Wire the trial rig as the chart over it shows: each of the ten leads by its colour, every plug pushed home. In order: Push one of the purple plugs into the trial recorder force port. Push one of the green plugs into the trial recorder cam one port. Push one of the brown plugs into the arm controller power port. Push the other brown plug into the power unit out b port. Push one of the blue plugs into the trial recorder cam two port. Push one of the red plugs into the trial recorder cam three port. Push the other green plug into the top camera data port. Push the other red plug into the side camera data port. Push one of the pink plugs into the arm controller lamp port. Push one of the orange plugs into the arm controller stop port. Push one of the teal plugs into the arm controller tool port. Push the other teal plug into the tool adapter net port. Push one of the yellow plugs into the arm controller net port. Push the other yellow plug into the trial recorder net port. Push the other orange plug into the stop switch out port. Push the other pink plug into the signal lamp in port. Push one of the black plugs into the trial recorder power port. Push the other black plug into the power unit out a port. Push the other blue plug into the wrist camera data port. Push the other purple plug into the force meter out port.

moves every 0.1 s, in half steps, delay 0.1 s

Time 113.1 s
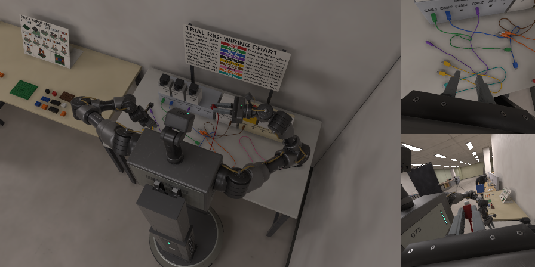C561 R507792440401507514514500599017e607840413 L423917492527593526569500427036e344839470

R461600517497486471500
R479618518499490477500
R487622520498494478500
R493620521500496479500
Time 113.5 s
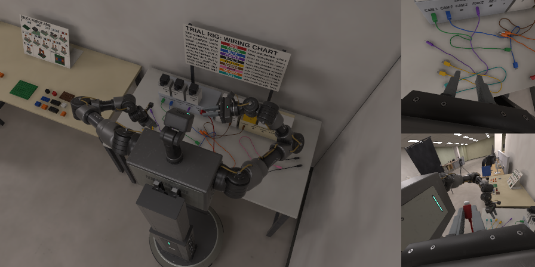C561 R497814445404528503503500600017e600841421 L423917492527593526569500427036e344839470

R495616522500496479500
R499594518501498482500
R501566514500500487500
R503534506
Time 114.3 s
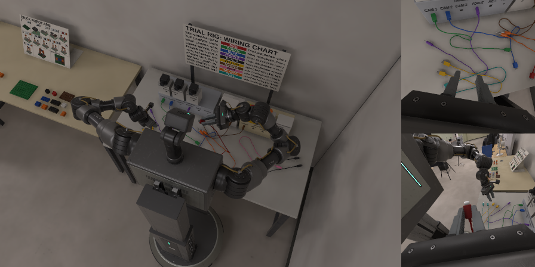C561 R496838449409542501501500600017e599846419 L423916492527593526569500427036e344839470

hold
hold
hold
B500500505
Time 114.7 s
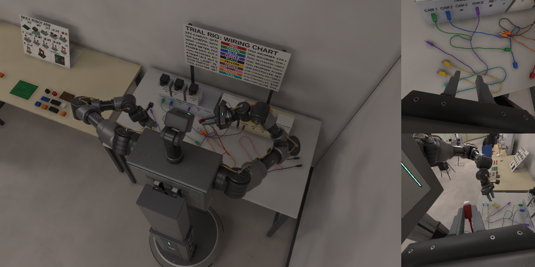C561 R496838449409542501501500600017e599846419 L423917492527593526569500427036e344839470

R500500500 B500500516
B500500528
L496500500 B500500539
B500500548
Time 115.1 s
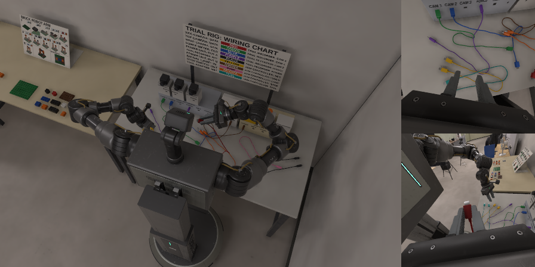C561 R492838451409541495495500600017e595846429 L416916489525593527573500432036e336839461

R496500500 B500500557
B500500564
B500500570
L498500499 B500500574
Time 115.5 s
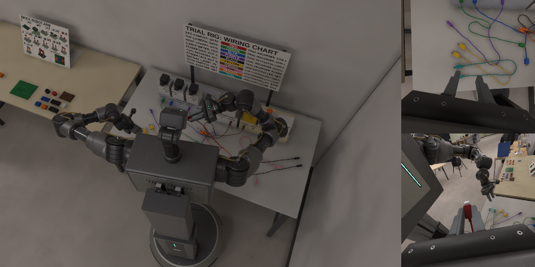C561 R478838454411542481479500598017e585847447 L398916480521593531583500444036e325839442

B500500577
B500500578
B500500577
L501498498 B500500573
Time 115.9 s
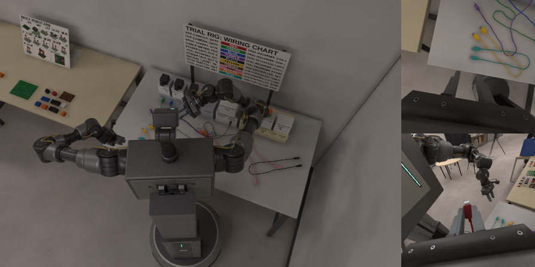C561 R458838455418542461457500590017e563846472 L373917461513593535593500464036e311839407

B500500569
B500500563
B500500556
B500500547
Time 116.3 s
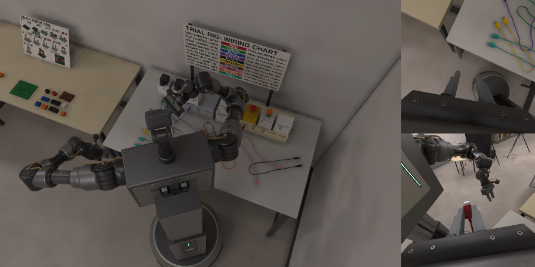C561 R438838451429542443437500578017e534846494 L354916437505593537599500487036e307839367

L502500501 B500500536
B500500526
B500500515
R505500503 L503500504
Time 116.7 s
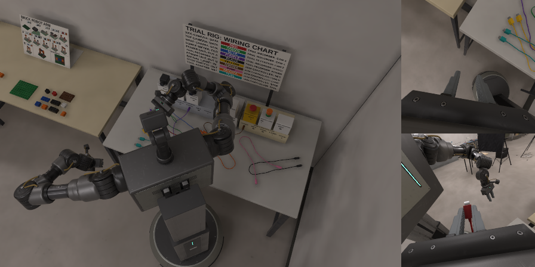C561 R430838448435542436430500572017e524846499 L348916426501593538600500497036e307839355

hold
hold
hold
hold
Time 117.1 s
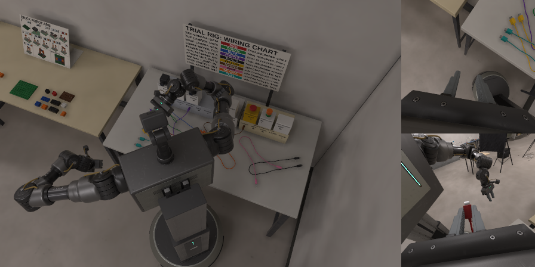C561 R430838448436542436429500571017e523846499 L348916426501593537600500498036e308839354

hold
hold
hold
R500510509501508498500
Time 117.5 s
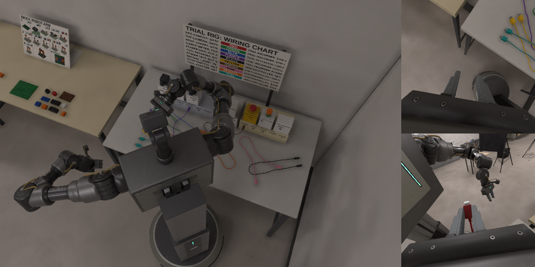C561 R430838448436542436429500571017e523846499 L348917426501593537600500498036e307839354

R497518514504512497500
R499514511503510499500
hold
R500500500500502500500
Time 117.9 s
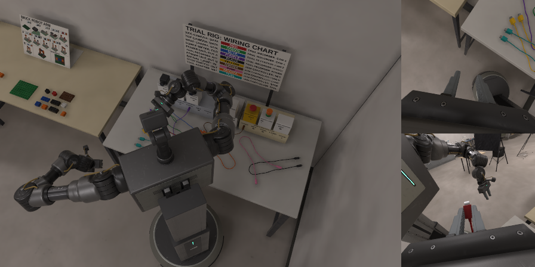C561 R430840450432543440434500575017e525848499 L348917426501593537600500498036e307839354

hold
hold
R500500500
hold
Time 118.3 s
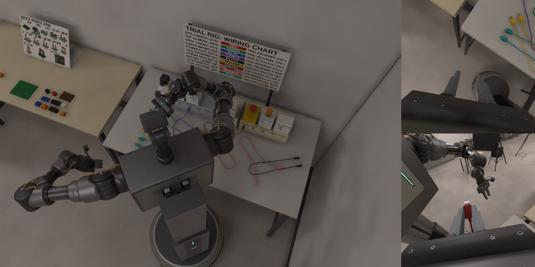C561 R429840450432543441434500575017e525848499 L348917426501593537600500498036e307839354

R500506504501504498500
R497528521502518496500
R496548537505532496500
R497558546504538493500
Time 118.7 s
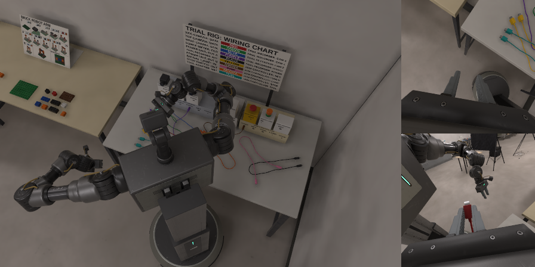C561 R429843451430544444438500578017e526848498 L348917426501593537600500498036e307839354

R499558547505538491500
R499558547505538491500
R499558547505540491500
R499558547504540493500
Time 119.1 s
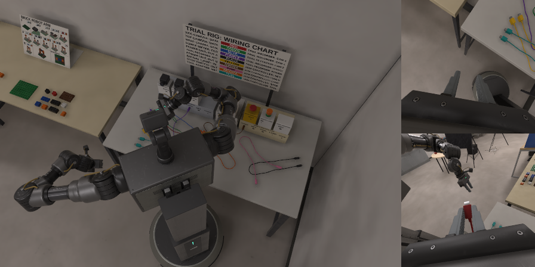C561 R429855461420550466461500592017e533854495 L348916426501593537600500498036e307839354

R502558547502538492500
R505556546502538492500
R505556549503538490500
R505556549500540491500
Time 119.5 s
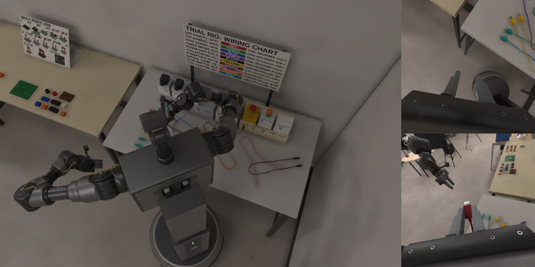C561 R429868472417555492491500600017e537861490 L348916426501593537600500498036e307839354

R506556547500540491500
R506556547500538491500
R508556548499538490500
R510556549498538492500
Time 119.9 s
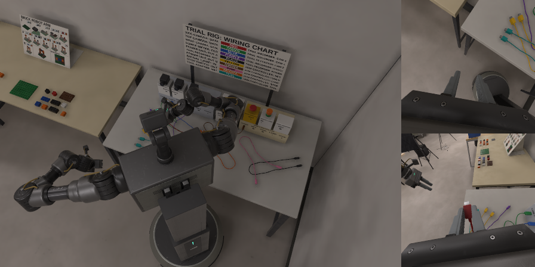C561 R430878481421560512515500599017e537865488 L348917426501593537600500498036e307839354

R511556547498540492500
R512556545498540492500
R511554547498540492500
R512556545498538492500
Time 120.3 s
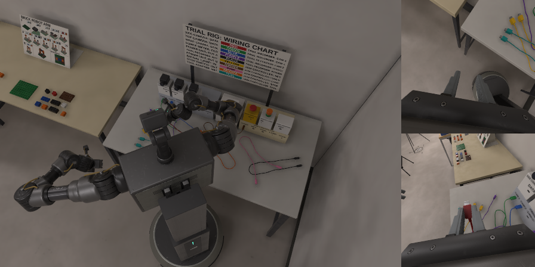C561 R433891492432565534544500590017e534871484 L348917426501593537600500498036e307839354

R514556546495538493500
R516556545495538493500
R516554545495538493500
R517554544495538493500
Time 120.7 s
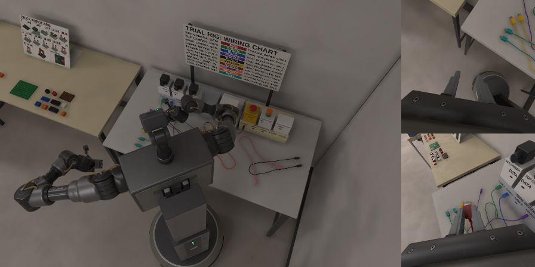C561 R435901500445569546564500577017e532875481 L348917426501593537600500498036e307839354

R517556544494540494500
R517556544494540494500
R517554544493538496500
R518552542493538496500
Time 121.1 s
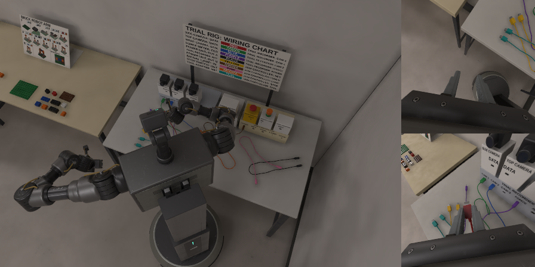C561 R439914510464574557585500553017e527879478 L348917426501593537600500498036e307839354

R521554541493538496500
R519554540493538496500
R519552540492538498500
R519552540492538498500
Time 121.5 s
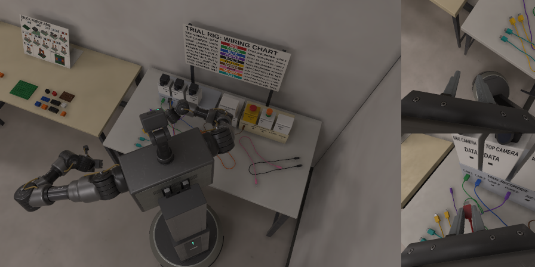C561 R443925519483578560596500528017e523881477 L348917426501593537600500498036e307839354

R519552540491538500500
R519552540491538500500
R520554538493538501500e467494507
R520556538493538501500e466490509
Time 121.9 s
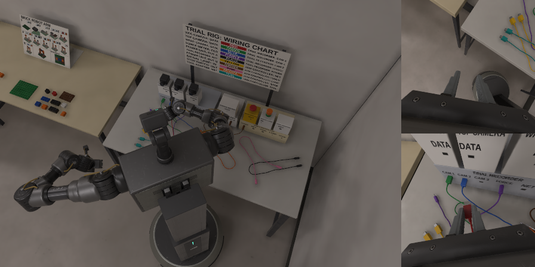C561 R447935526497582558600500505017e518882476 L348917426501593537600500498036e307839354

R519552540492536502500
R521550541490538501500
R521540541492536502500
R517526536495528502500
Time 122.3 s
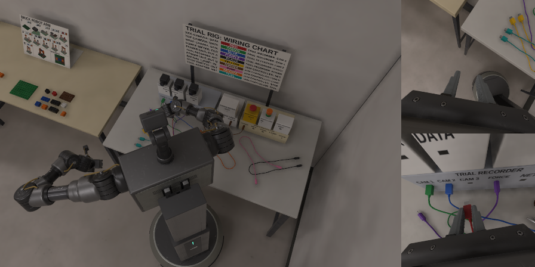C561 R452948536514585550597500474017e508879478 L348917426501593537600500498036e308839354

R515514531496518503500
R511504526499508502500
R507500520
R504500509
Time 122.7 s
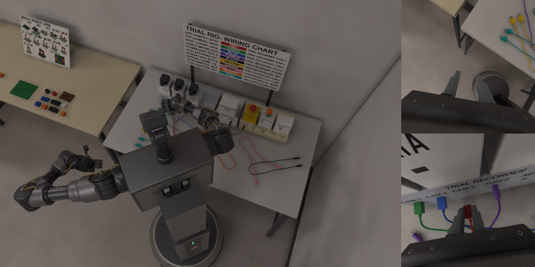C561 R454950541518587546593500463017e505878479 L348917426501593537600500498036e308839354

hold
hold
hold
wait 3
R504498509
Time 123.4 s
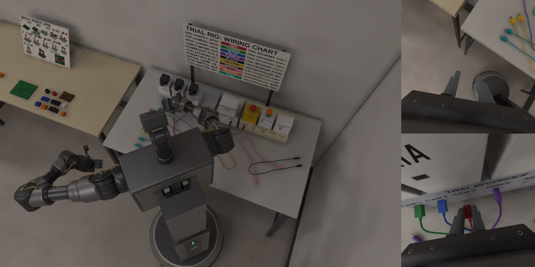C561 R455950542518587547593500464017e505877479 L348917426501593537600500498036e308839354

R509498516
R508498518
R507498515
R507498515
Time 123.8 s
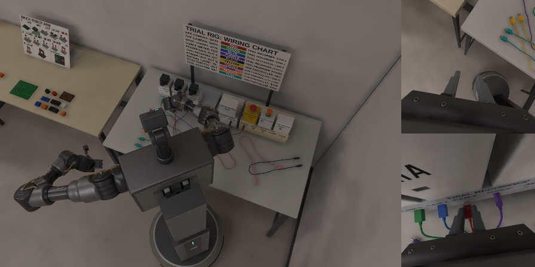C561 R456950545518587547593500464017e505876480 L348917426501593537600500498036e308839354

R508500518
R507498520
R510498524
hold
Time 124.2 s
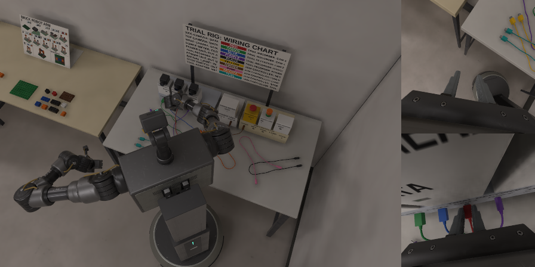C561 R457950547518587546593500464017e504875481 L348916425501593538600500498036e308839354

hold
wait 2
R502498505
R499498497
R500498496
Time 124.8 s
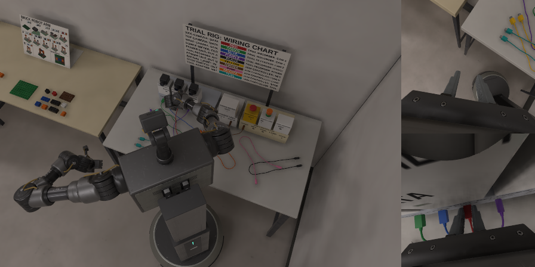C561 R457950548518587546593500464017e504875481 L348917425501593538600500498036e308839354

R500498496
hold
R497498496
L499500497
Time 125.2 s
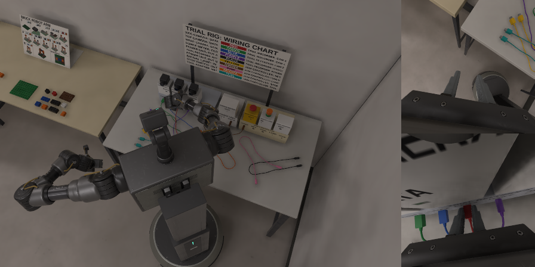C561 R457950548518586547593500464017e504875481 L348917426501593537600500498036e307839354

hold
hold
R497498496500500500515
R497498496500500500513
hold
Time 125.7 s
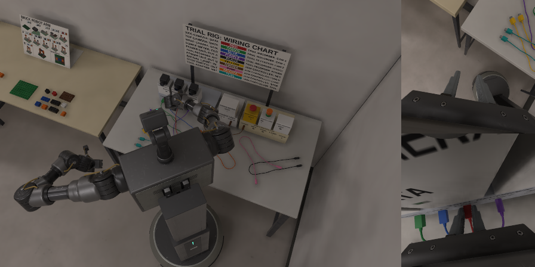C561 R457950548519586547593500463022e504875481 L348917426501593537600500498036e308839353

hold
R503500499 L502498501
hold
R499492490 L510504508500506500500
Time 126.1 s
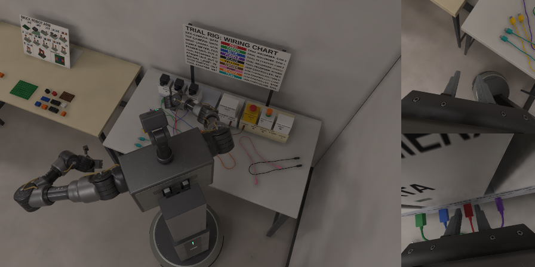C561 R457950547518586547593500464030e504875481 L348916425501593538600500498036e308839353

R494474474500498500500 L522510519502518501500
R493458458505492498500e537518491 L537516529503528499500
R504450447514480496500 L544520536504536500500
R516450438516472495503 L552524542505540498500
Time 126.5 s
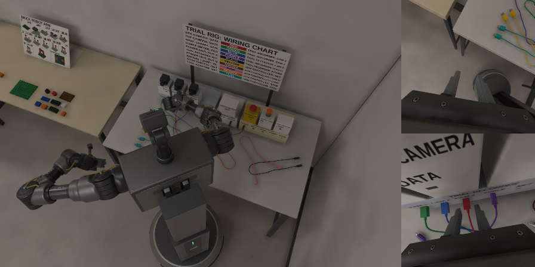C561 R456944542517585550595500467030e508877480 L353919430506592538599500484036e308842357

R529456438516468495500 L556524544505540498500
R539462441513464498500 L557524545503540499500
R543468446508462498500 L557526545503542499500
R547470451505462498500 L556526547504542497497
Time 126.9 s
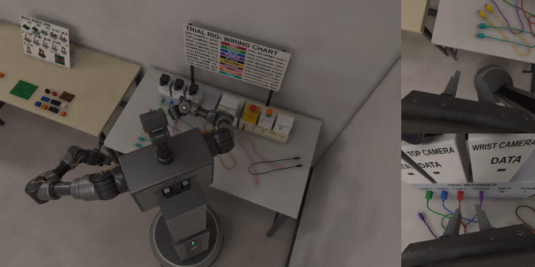C561 R462935529505579561600501491033e526882476 L364924439518591537590500456036e311850365

R551472453501462498500e595480493 L556526547504540497500
R554474452498464499500e593474492 L556526544504540497500
R555474453494464499500e590474490 L557526545504540497500
R558476452492462498503e588466489 L557526545504540497500
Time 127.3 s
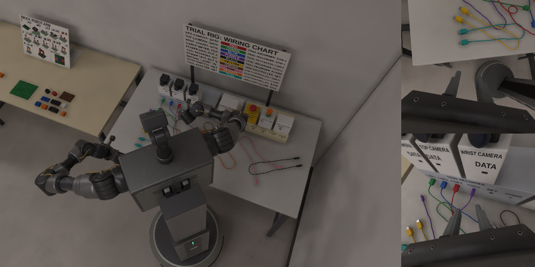C561 R474928518488579561598500520033e550877473 L378931449532590531570500429033e318858380

R558476452490462497500e584458491 L556524544504540497500
R558478452487464495500e578452495 L553524540502540496500
R557478454485464494500e571446495 L550524538502540496500
R558478452486466492500e569442494 L547522535502538496500
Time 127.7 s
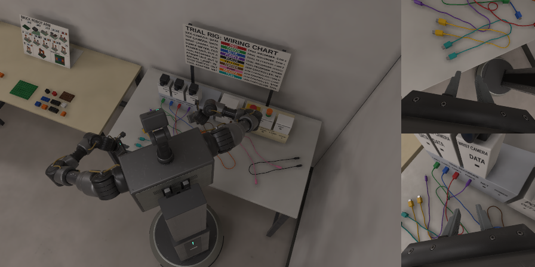C561 R484924509477583551591500542036e563870471 L388935457541588523550500413033e323862390

R558480452484466491500 L540518531502534496500
R557480454485466490500 L527512522501524498500
R556480455485466490500 L513506509
R551480457485468490500
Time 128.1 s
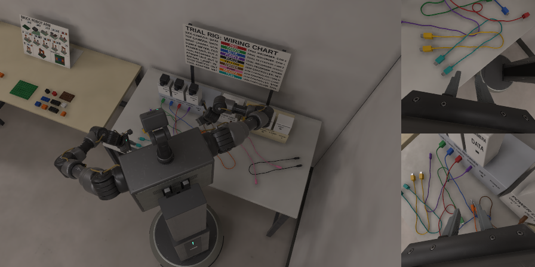C561 R496919500472588537578499562036e576859470 L395939463547587515531500405033e331863402

R544482460488472489500
R531488472491480491500
R516496488496490495500
hold
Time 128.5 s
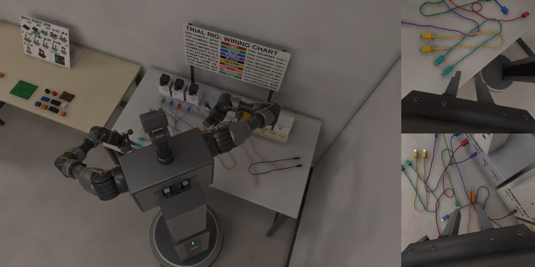C561 R503916493472592526567499574036e583850469 L395939462546587515531500405033e331863403

hold
L500500500
hold
L500500500 B500500495
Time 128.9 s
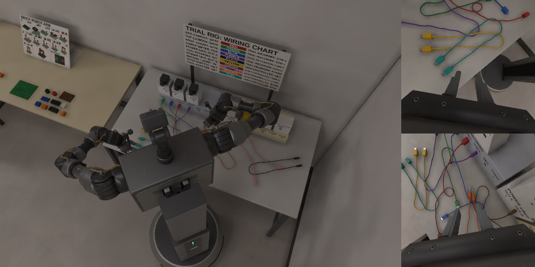C561 R504916493472593525566500575036e584849469 L395939463546587515531500405033e331863402

B500500484
B500500472
R504500500 B500500461
B500500451
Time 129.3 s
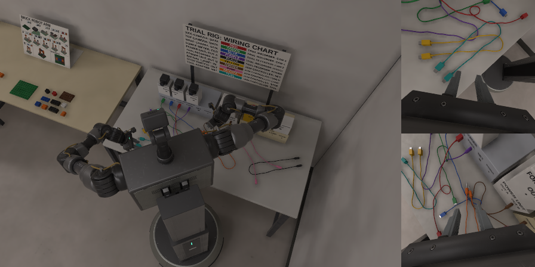C561 R513916490474593527572500569036e591849459 L402939468548587511524500403033e334863413

L504498500500502500500 B500500443
B500500435
R501500498 L502500501 B500500430
B500500427
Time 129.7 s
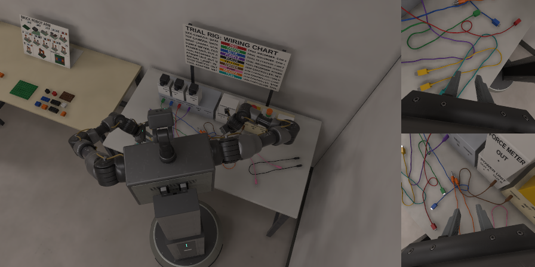C561 R533916480479593531583500556036e603849441 L420939477549587503506500400033e342863431

B500500425
R501498498 B500500423
B500500424
B500500427
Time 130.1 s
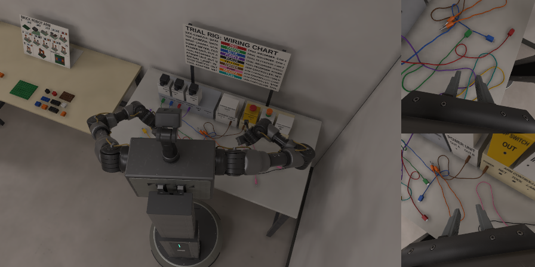C561 R557916461487593535593500536036e616849407 L447939485548587491483500401033e359863458

B500500432
B500500439
B500500445
R497500501 L497500501 B500500455
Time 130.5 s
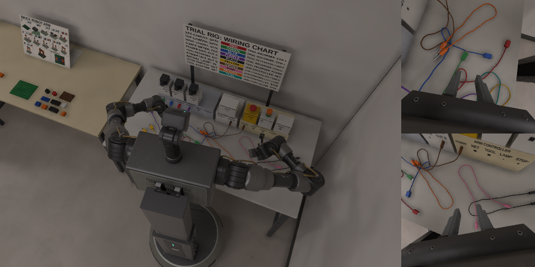C561 R574916441494593537599500516036e620849375 L470939486545587482463500407033e380863478

B500500466
L497500501 B500500478
R498500504 L496500500 B500500488
hold
